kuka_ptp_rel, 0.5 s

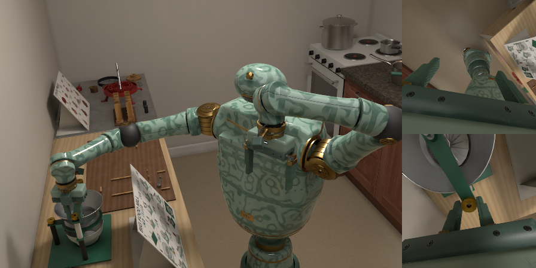R joints 84 47 -73 56 -140 115 109, 568 -443 220, 0 0 -100, -65 76 0, 29. L joints 163 43 -120 103 -87 124 -172, 356 233 545, 7 0 -100, 0 -100 0, 110. Torso joints 389. Base. Camera 1124 762 1168, -63 -62 -47, -68 73 -6

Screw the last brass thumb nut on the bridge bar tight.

R: PTP_REL {A1 -3.89, A2 -0.99, A3 8.74, A4 0.12, A5 -8.19, A6 4.66, A7 45.12}
R: GRIP(43.8)
L: PTP_REL {A1 0.15, A2 -0.03, A3 -0.02, A4 -0.12, A5 -0.02, A6 0.18, A7 -0.17}
SET_torso({t1 -0.9})
